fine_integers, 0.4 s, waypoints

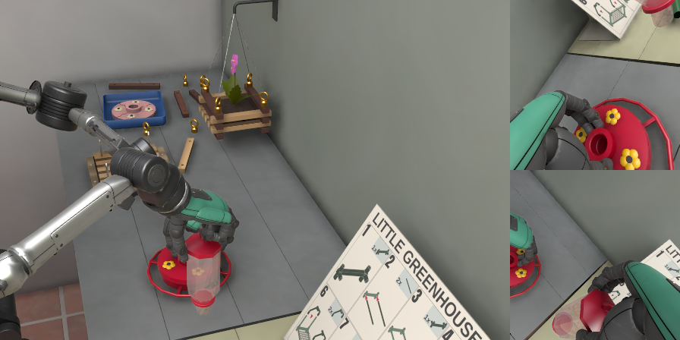R 460 -328 214, -1 2 -100, 96 27 0, 47, tips 16 16 124, 24 77 125, 6 80 125, -10 43 56, -22 41 51. L 490 -142 49, 0 0 -100, -83 56 0, 37, tips 15 -18 124, 24 -70 125, 6 -71 125, -10 -43 56, -22 -42 51. Base. Camera 233 -1127 881, 31 79 -53, 93 -36 2
46046,-32842,21429,-18884,-24873,-235,4733,1580,1619,12434,2420,7701,12527,616,8003,12519,-996,4321,5593,-2151,4140,5118,49007,-14232,4909,14671,-27778,3,3747,1497,-1782,12438,2428,-6983,12513,615,-7076,12520,-1025,-4311,5575,-2205,-4213,5055,0,0,0

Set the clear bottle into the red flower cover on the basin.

46035,-32838,21464,-18885,-24874,-234,3215,1679,4519,11734,2237,6305,12259,617,6592,12138,-1012,4351,5567,-2110,4139,5120,49045,-14256,5291,14672,-27787,31,4538,1495,-1319,12445,2419,-7486,12524,611,-7579,12531,-1030,-4268,5624,-2184,-4211,5101,-15,-4,-1
